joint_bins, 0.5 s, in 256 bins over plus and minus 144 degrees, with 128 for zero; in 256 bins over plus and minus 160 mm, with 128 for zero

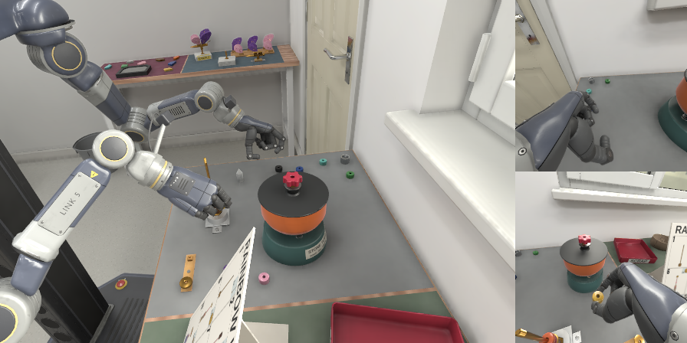R joints 26 33 -70 110 1 -84 87, 495 -12 147, 22 45 -87, 91 -42 1, 9, tips 15 29 124, 15 62 125, 7 45 63, -10 43 56, -22 42 51. L joints 58 30 -62 95 23 -62 50, 572 244 93, 25 -43 -87, -87 -50 0, 29, tips 16 -16 107, 16 -77 108, 6 -43 74, -10 -40 66, -21 -39 60. Torso joints 550. Base. Camera 676 -497 585, -15 80 -58, 99 12 -8

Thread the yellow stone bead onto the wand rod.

117 139 135 130 144 123 122 0 128 128 128 128 128 128 128 128 128 128 128 128 128 128 128 128 128 128 128 128 128 128 78 128 128 128 128 128 128 128 128 128 128 128 128 128 128 128 129 128 128 128
